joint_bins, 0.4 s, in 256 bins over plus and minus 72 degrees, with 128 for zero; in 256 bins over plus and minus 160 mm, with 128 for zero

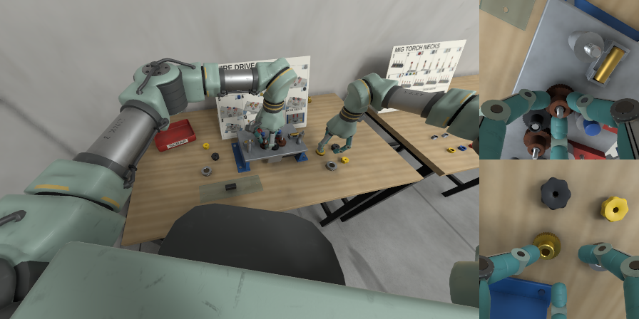R joints 96 40 -110 80 -108 90 8, 572 -286 55, -1 0 -100, -100 -7 1, 46, tips 0 -31 146, 27 16 146, -27 15 146. L joints 92 6 -94 78 -120 105 115, 525 -32 99, 0 0 -100, 24 97 0, 19, tips 0 18 145, 16 -10 146, -14 -8 144. Torso joints 314. Base. Camera 100 8 540, 59 8 -80, 14 -99 0

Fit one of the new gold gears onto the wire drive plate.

127 126 128 125 129 129 129 84 128 128 128 129 128 128 128 128 128 128 128 128 128 128 128 128 6 128 124 126 123 131 125 132 130 126 128 128 128 128
